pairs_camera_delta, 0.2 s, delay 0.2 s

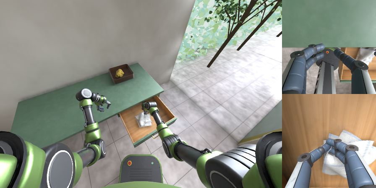R 47 196 1020, 0 62 79, 60 63 -50, 0, tips 0 -4 144, 12 2 145, -12 3 146. L -307 122 811, 0 62 79, 91 -33 26, 23, tips 0 21 145, 12 -19 147, -12 -19 147. Base. Head 0 52. Camera 1636, 0 -61 -79

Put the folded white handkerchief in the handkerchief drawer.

R: position x=+18 y=-23 z=-32 rotation rx=-0.1 ry=-8.1 rz=-10.6 grip=+54 thumb thumb_x=+0 thumb_y=-33 thumb_z=+2 index index_x=+0 index_y=+33 index_z=+1 middle middle_x=+0 middle_y=+32 middle_z=+0 | L: position x=+0 y=+0 z=+0 thumb thumb_x=+0 thumb_y=+1 thumb_z=+0 index index_x=+0 index_y=+0 index_z=+0 middle middle_x=+0 middle_y=+0 middle_z=+0 | base forward=+0 left=+0 turn_left=+0.0
